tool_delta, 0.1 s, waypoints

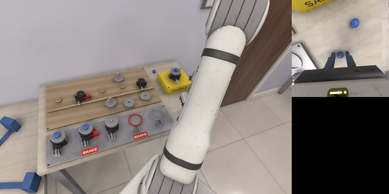R 259 699 516, 0 100 0, 99 0 13, 33. Base. Camera 1594, 5 76 65, 100 -6 0

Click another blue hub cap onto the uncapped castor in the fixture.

R500500499500500501500 B501500500
